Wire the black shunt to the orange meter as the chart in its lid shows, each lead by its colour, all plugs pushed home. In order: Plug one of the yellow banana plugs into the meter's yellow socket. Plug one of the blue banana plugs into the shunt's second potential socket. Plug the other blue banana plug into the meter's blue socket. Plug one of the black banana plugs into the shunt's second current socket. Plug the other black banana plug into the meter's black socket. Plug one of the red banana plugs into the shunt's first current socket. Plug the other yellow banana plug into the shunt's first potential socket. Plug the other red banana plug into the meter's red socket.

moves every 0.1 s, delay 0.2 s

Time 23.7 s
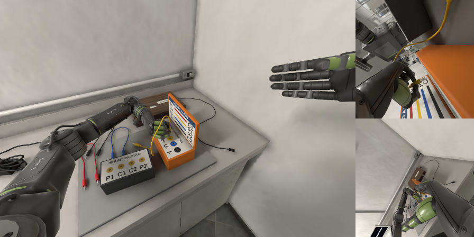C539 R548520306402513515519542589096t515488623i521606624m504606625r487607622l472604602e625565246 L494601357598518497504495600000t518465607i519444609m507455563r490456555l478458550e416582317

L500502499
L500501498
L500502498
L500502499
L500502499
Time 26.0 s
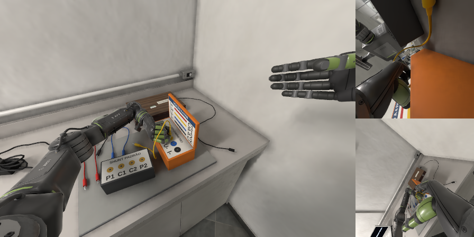C539 R548520307402513515519542589096t515488623i521606624m504606625r487607622l472604602e624565247 L494609358598518496504499600000t516464606i519444609m507455563r490456555l478458550e420585318

L500508499499500501500
hold
hold
hold
hold
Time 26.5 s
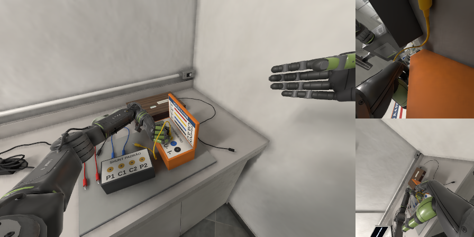C539 R548520307402513515519542589096t515488623i521606624m504606625r487607622l472604602e624565247 L494609358598518496504500600000t515464606i518444609m507455563r490456555l478458550e421585319

L500505500
L501503500
L501501500
L501499500
L501497500
L501495499
hold
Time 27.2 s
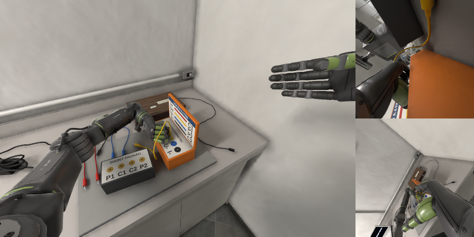C539 R548520307402513515519542589096t515488623i521606624m504606625r487607622l472604602e625565247 L494609358598519496504500600000t516464606i519444609m507455563r490456555l478458550e421585319

hold
hold
Lt503482489i504518488
Lt501493497i501507497
Lt500501500i500499500
Lt500503500i500497500
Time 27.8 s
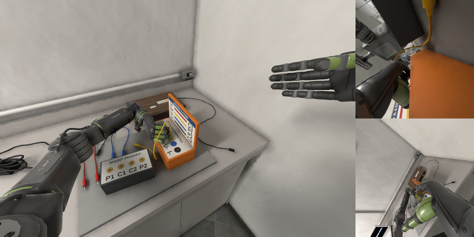C539 R548520306402513515519542589096t515488623i521606624m504606625r487607622l472604602e625565246 L494609358598519496504500600000t517464606i519444609m507455563r490456555l478458550e420585318

Lt500505501i500495499
Lt500510501i499490499m500501505r500502504l500500503
Lt500507500i499490499m500500506r500501503l500501504
L499499499t500502499i499495499m500500506r500502507l501503506
L498498499i499500500m500500506r500501503l500502503
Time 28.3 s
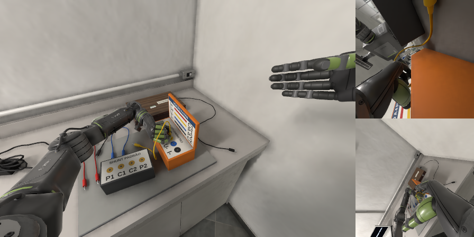C539 R548520306402513515519542589096t515488623i521606624m504606625r487607622l472604602e624565246 L494608358598518496504500600009t517470607i518438608m507455564r490457556l478458551e420585318

L493494498i500502500m500501505r500503504l501502504
L486490497499499502500t500499500r500502503
L475487496492493508500i500501500r500501503l501501503
L467486495485488514500m500500501
L465488495481485518500r500499501l500500501
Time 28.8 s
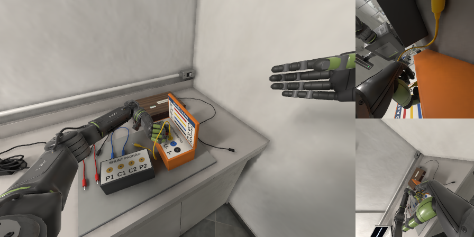C539 R548520306402513515519542589096t515488623i521606624m504606625r487607622l472604602e624565246 L492606358598519496504501600013t517472606i517433608m507456573r490460563l478461557e417583317

L467491495479484519500r500499501
L469494496478484519500
L470496497478484519500e477481485
L471497497478484518500
L470498497478483518500
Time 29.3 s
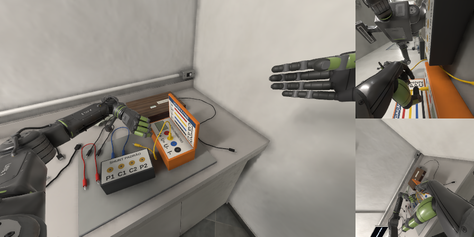C539 R548520306402513515519542589096t515488623i521606624m504606625r487607622l472604602e625565246 L474602356587548509475529592011t517472606i517434608m507456574r490460565l479461560e399575308

L470501496478482518500
L471502497478482517500
L471503497478482517500
L472505498478482517500
L473507498479482517500
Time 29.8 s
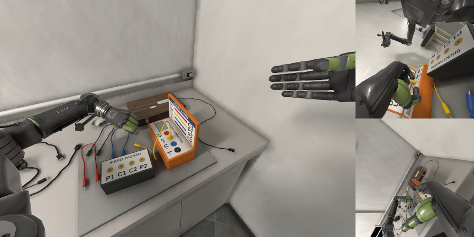C539 R548520306402513515519542589096t515488623i521606624m504606625r487607622l472604602e625565246 L455604355560580504432548556011t517472606i517434608m507456574r490460566l479461560e389567300

L474509498479481518500
L475511497480481518500
L476513497480481518500
L478517498480481519500
L481520498481482519500
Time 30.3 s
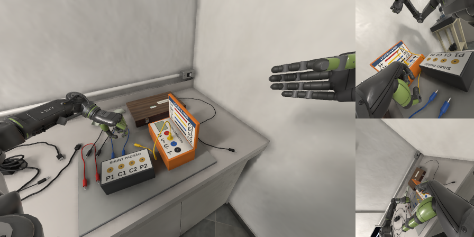C539 R548520307402513515519542589096t515488623i521606624m504606625r487607622l472604602e625565246 L439609354533593485407535509011t517472606i517434608m507456574r490460566l479461560e385563295

L485524497484485516500
L489526496489489511500
L494521496495494506500
L498512496
L500504497500500501500
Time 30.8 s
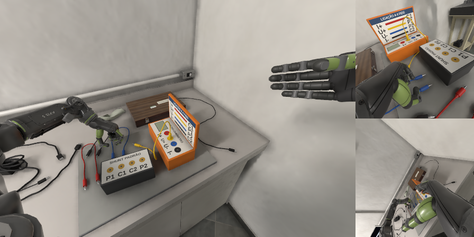C539 R548520307402513515519542589096t515488623i521606624m504606625r487607622l472604602e625565246 L428622352514591461404503473011t517472606i517434608m507456574r490460566l479461560e385564296

hold
hold
hold
hold
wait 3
L501498499
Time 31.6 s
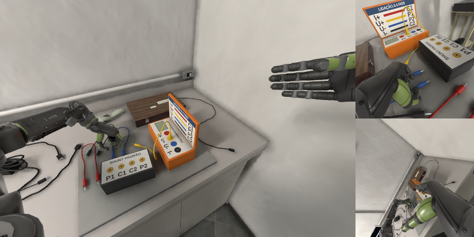C539 R548520307402513515519542589096t515488623i521606624m504606625r487607622l472604602e625565246 L427626351512591460404500472011t517472606i517434608m507456574r490460566l479461560e385565296

hold
L501499499
hold
L501499498
L501500497
L500501495500499500500
L500502494
L500502493
L501502494
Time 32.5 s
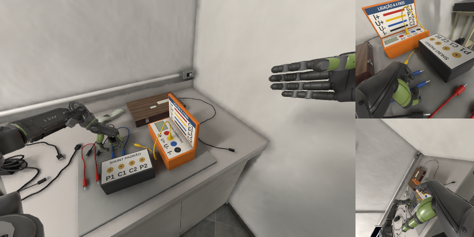C539 R548520306402513515519542589096t515488623i521606624m504606625r487607622l472604602e625565246 L427626350512591460404500471011t517472606i517434608m507456574r490460566l479461560e385565295

L501502495500499500500
L501502494
L500501494
L500502494
L501502495500499500500
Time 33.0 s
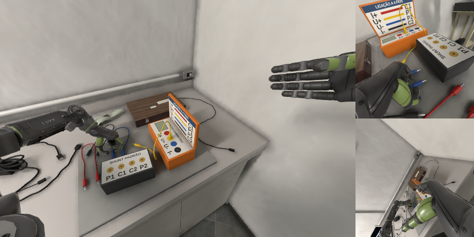C539 R548520307402513515519542589096t515488623i521606624m504606625r487607622l472604602e625565246 L427628348513591460405500470011t517472606i517434608m507456574r490460566l479461560e383564293

L502502497
L502503499
L503504499
L503503499
L502503499
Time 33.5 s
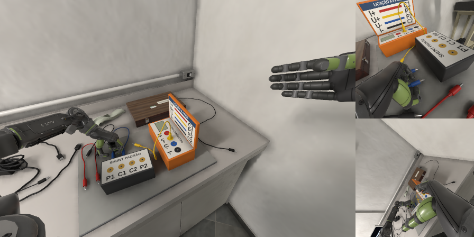C539 R548520307402513515519542589096t515488623i521606624m504606625r487607622l472604602e625565246 L428630347513591460405500469011t517472606i517434608m507456574r490460566l479461560e383564293

L502503499
L503503499
L503504499
L500498499
hold
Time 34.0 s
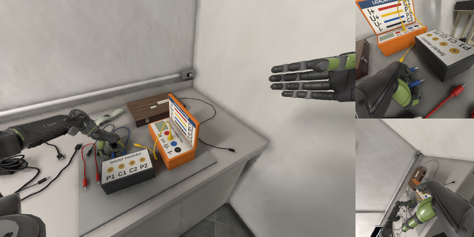C539 R548520307402513515519542589096t515488623i521606624m504606625r487607622l472604602e625565246 L429632347514591460405501469011t517472606i518436607m507456574r490460566l479461560e383565293

hold
hold
hold
hold
L501499498
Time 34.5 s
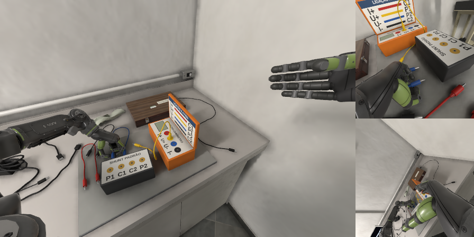C539 R548520307402513515519542589096t515488623i521606624m504606625r487607622l472604602e625565246 L428632347513591460405500469011t517472606i517435608m507456574r490460566l479461560e383565293

Lt500495500i501505500
hold
Li500505500
Lt500498500i500505500
Li500505500
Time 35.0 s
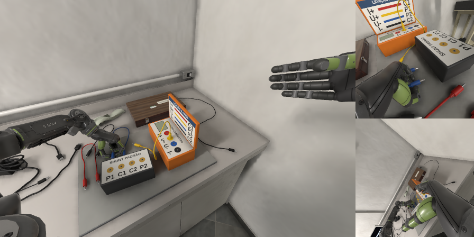C539 R548520307402513515519542589096t515488623i521606624m504606625r487607622l472604602e625565246 L429632347513591460405500469005t517468606i518439608m507456574r490460566l479461560e383565293

Lt500498500i501505500
Lt500500499i500501499
Lt501496497i501504497m500500498r500500498l500499498
Lt501493496i501507496m500500497r500500497l501500497
Lt501492496i501507496m500500497l501499497
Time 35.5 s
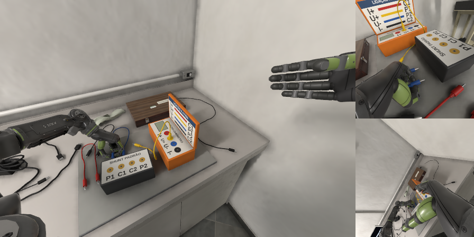C539 R548520307402513515519542589096t515488623i521606624m504606625r487607622l472604602e625565246 L429632347513591460405500469002t517467607i518442608m507456574r490460566l479461560e383565293

Lt501491496i502508496m500500497r500500497l501499497
Li502508496m500500497r500500497
Lt501492497m500500497l500500498
Lt500495498i500506497m500500497r500500497l500500498
Lt500497499i499504499m500500497l500500498
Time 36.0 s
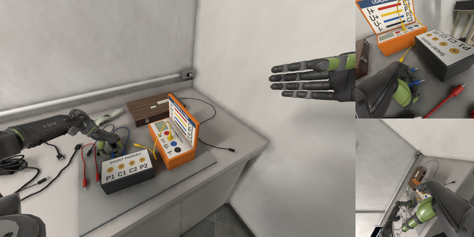C539 R548520307402513515519542589096t515488623i521606624m504606625r487607622l472604602e625565246 L428632347513591460405500469001t518465605i520443607m507456570r490460561l479460555e383565293

Lt501496498i500505498m500500497r499499498l500499498
Lt501492496i501508496
L500498499t501490495i502510494m500499498r500499499l500499499
L501491499t501489495i502511494m500499498r500499498l500499499
L502481498503501499500
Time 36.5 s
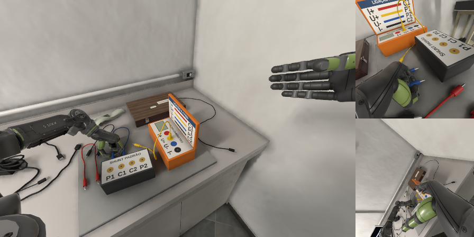C539 R548520307402513515519542589096t515488623i521606624m504606625r487607622l472604602e625565246 L428632347513591460405500469001t518465606i518443608m507456565r490459558l479459552e383565293

L504470496512506496500r500499499l500500499
L506462494521512493500r500499499
L508461491526515492500t502488494i503512493
L511465490528515491500
L514468489528515490500t502486493i503514492
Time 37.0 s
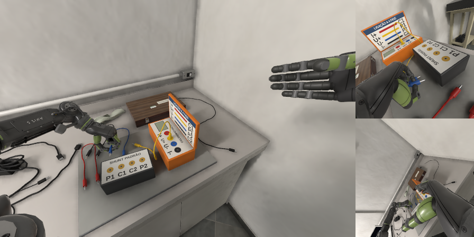C539 R548520306402513515519542589096t515488623i521606624m504606625r487607622l472604602e625565246 L430618346516596479402512482001t517465606i519444608m507455563r490458556l478458551e379560287

L516471488527515490500t502483491i503516490
L518473488527515491500t503481489i504518488
L520476487528515491500t503479487i504519486
L523479486528516490500t503477485i504521484
L524481486528516490500i505521484
